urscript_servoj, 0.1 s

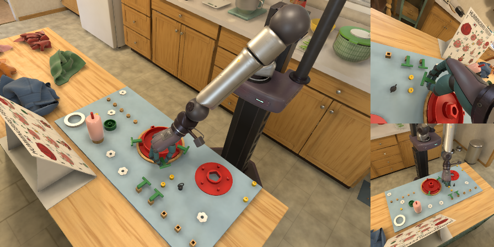R joints -28 50 -36 107 -53 -5 95, 583 -42 103, 2 1 -100, 86 -50 1, 7, tips 15 35 124, 23 56 126, 6 58 125, -10 42 56, -22 42 51. Torso joints 797. Base. Camera 987 322 843, -58 -41 -71, -64 76 9
servoj([-0.4912, 0.8813, -0.6262, 1.8720, -0.9176, -0.0886, 1.6650])
rq_move(236)
set_thumb([0.015, 0.035, 0.124])
set_index([0.023, 0.056, 0.126])
set_middle([0.006, 0.058, 0.125])
set_ring([-0.010, 0.042, 0.056])
set_little([-0.022, 0.042, 0.051])
set_torso([0.797])
set_base([0.000, 0.000, 0.0000])

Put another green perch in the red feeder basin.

servoj([-0.4300, 0.8528, -0.5626, 1.8652, -0.8477, 0.0795, 1.7251])
rq_move(255)
set_thumb([0.017, 0.050, 0.119])
set_index([0.022, 0.047, 0.122])
set_middle([0.005, 0.052, 0.122])
set_ring([-0.011, 0.043, 0.056])
set_little([-0.021, 0.042, 0.051])
